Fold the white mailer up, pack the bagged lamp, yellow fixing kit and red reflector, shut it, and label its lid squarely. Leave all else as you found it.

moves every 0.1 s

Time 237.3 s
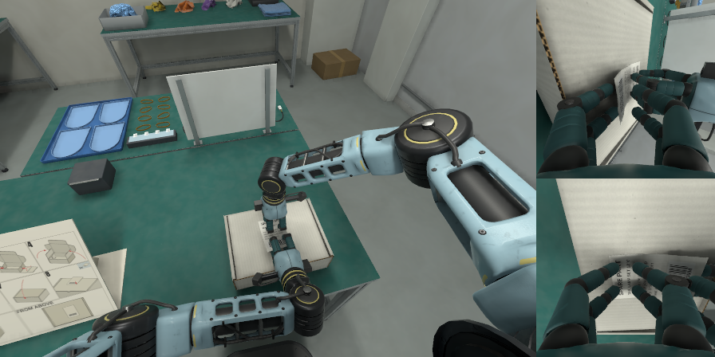C551 R508662336500600501522501402016t519484631i519517631m481516631r481483631e567564311 L513658315482555582488416553024t518516631i519477632m481483632r481517631e448617256 E490550

Rt500493502r500498502 L503496487i500506500
L503494485m500500499
L504491481
Rr500498501 L505489477
L504489479i500501499
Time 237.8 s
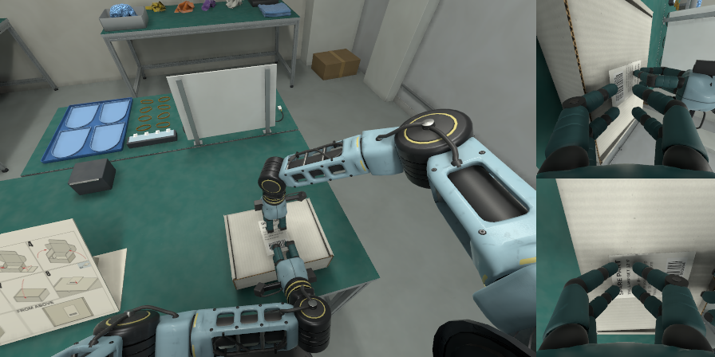C551 R508662336499600501522501402018t519483631i519517631m481516631r481484631e567565311 L514656308482555582488416553018t518516631i519482632m481484631r481517631e449618255 E490550

L502493486
hold
L500499498
hold
hold
R501505496t499495502 L494497495t500507501i500494501m500493501r500507500
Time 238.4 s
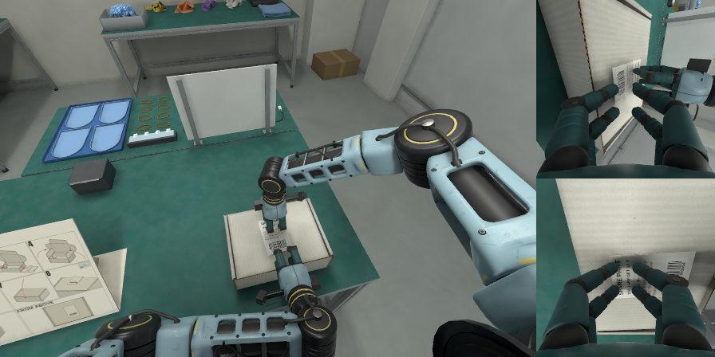C551 R508662336500600501522501402018t519483631i519517631m481516631r481483631e567565311 L515654305482555582488416553017t518516631i519483631m481484631r481517631e449618254 E490550

R502505493 L487494490499500500500t500519501i500482501m500481501r500518500
R503505488t500496501 L480491484494500499500t500519500i500481500m500480500r500519500
R503505484t500497501r500499500e502497500 L475488481489500498500
R504505481 L471487480484500496500
R505506480t500503500r500502500 L467486479481500496500
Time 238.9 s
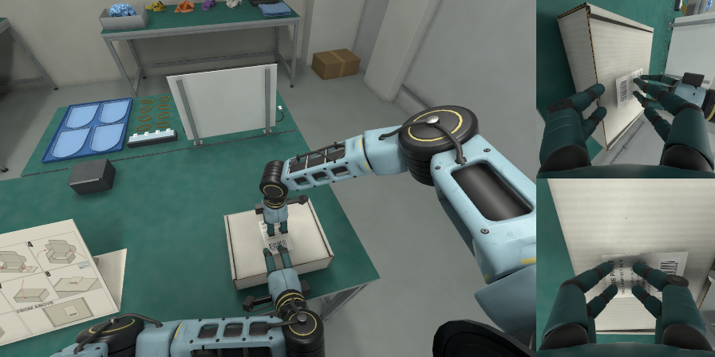C551 R509662332500600502522502403026t519475633i519517631m481516631r481481632e568563311 L508651299483563576486422561056t518536631i519464631m481464631r481536631e441619252 E490550

R505506479t500507499r500502499 L463487482479500495500m500499500
R505506480t500508498r500502499 L460487485477500495500
R505506480t500507498i500497499m500497499r500506498 L458489489476500495500
R506505481t500508497i500493497m500493497r500511496e507504499 L456489492475499495500
R505504481t500508498i500491497m500491497r500512496e510507498 L455491494475499495500
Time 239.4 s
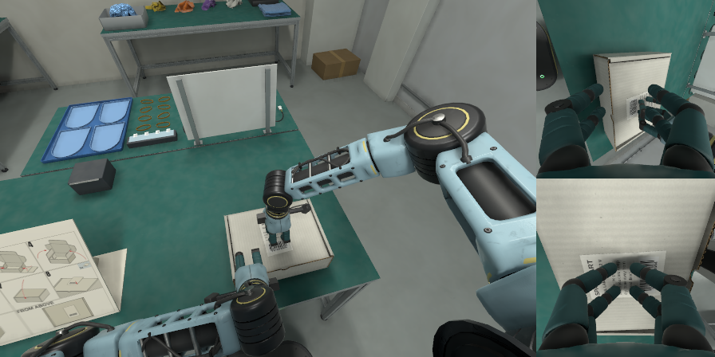C551 R511663326500600501522501403014t519482630i519512630m481512630r481487630e570562310 L493646293489584553482446582057t518537631i519463631m481463631r481537631e426618248 E490550

R505503481t500506498m500494498r500508497e510508498 L455491496476499495500
R505503481t500498502i500508503m500508503r500492503e509507498 L456492497477500495500
R505502482i500510503 L456492498478500495500
Rt500495503 L456493498480500495500
Rt500498502m500504501r500496501 L458494498482500496500e469482496
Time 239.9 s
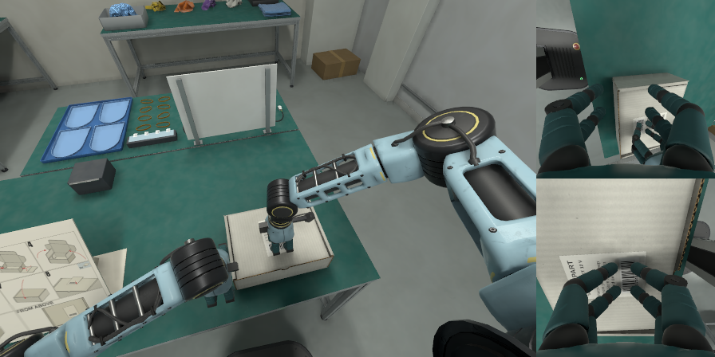C551 R512663319500600501522501403017t519482631i519515631m481515631r481485631e574563310 L475644291496597524479476595057t518537631i519463631m481463631r481537631e413613244 E490550

R502503495 L462494498487500497500e467478498
L467495498
Rt500502500 L478496499
Rt500503500 L488498499
Rt500504499
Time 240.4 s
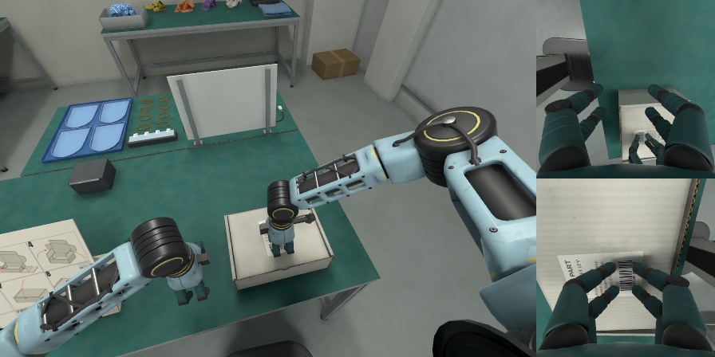C551 R513663319500600501522501403020t519480632i519517631m481517631r481483631e574563310 L463642290499599513478487597057t518537631i519463631m481463631r481537631e403607242 E490550

hold
Rt500505499
hold
Rt500504499
R501503498499500500500
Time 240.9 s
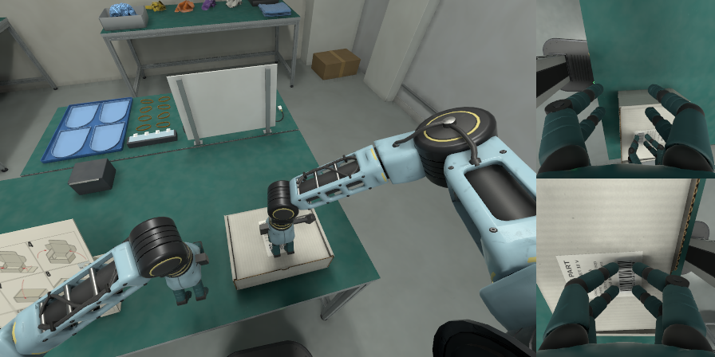C551 R513663319500600501522501403016t519485631i519517631m481517631r481483631e574563310 L463642290498599512478487597057t518537631i519463631m481463631r481537631e403607242 E490550

R501503498 L501500499
Rt500499500r500501500
L501500499
Rt500498501
Rt500498501
Rt500497501
Rr500502501
R502494498t500484501i500512501m500512500r500489501
R503480498t500472500i500520501m500520500r500477501
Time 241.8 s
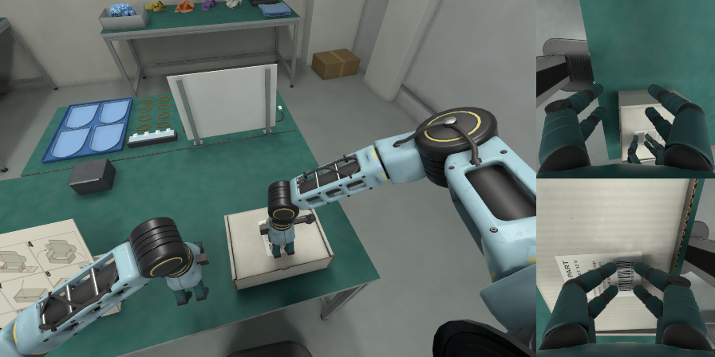C551 R513663318500600501522501403030t519476632i519522631m481522631r481478632e574563310 L463642290498599512478487597057t518537631i519463631m481463631r481537631e403607242 E490550

R514467499t500471498i500518500r500475499
R533461498t500490499r500487499
R553465497t500502500r500497499
R567472495t500506501r500502500e567487472
R573478494i500501500e575499461
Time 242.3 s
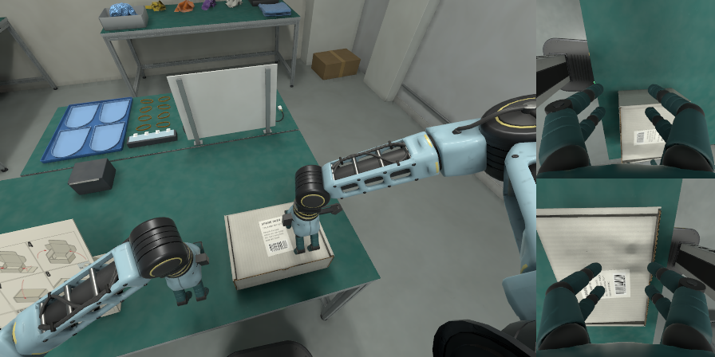C551 R529649317499600501522501403059t519462631i519536631m481536631r481462631e590555305 L463642290498599512478488597057t518537631i519463631m481463631r481537631e403607242 E490550

R576483495t500502500m500501500e575505452
R577485495
R577487494e561507437
R574488494
R569489495
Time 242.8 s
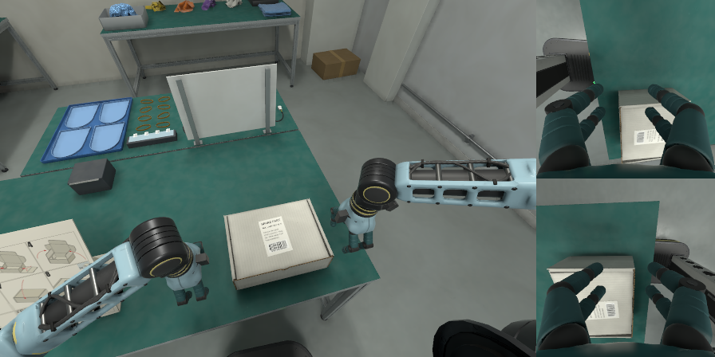C551 R558644316499600501522501403058t519463631i519537631m481537631r481462631e617557282 L463642290498599512478488597057t518537631i519463631m481463631r481537631e402607242 E490550

R555491496
R534494497
hold
hold
hold
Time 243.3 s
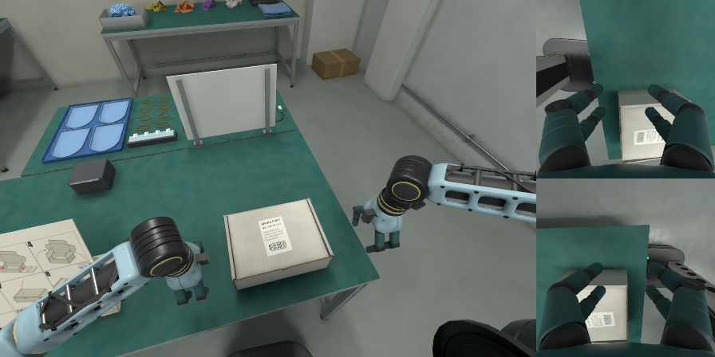C551 R570642315500600500522500403058t519463631i519537631m481537631r481462631e624558270 L463642291498599512478488597057t518537631i519463631m481463631r481537631e402607242 E490550

hold
hold
hold
hold
hold
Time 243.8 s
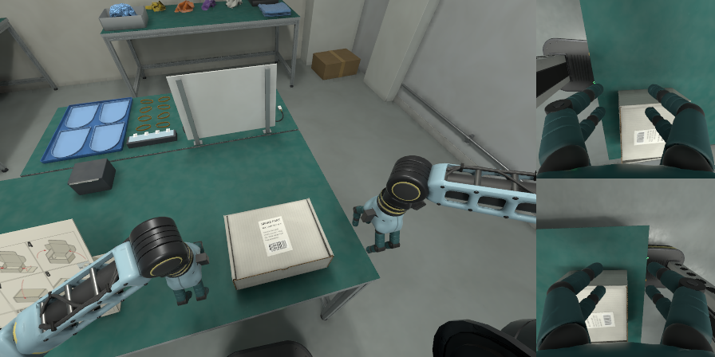C551 R570642315500600500522500403058t519463631i519537631m481537631r481462631e624558270 L463642290498599512478487597057t518537631i519463631m481463631r481537631e402607242 E490550

hold
hold
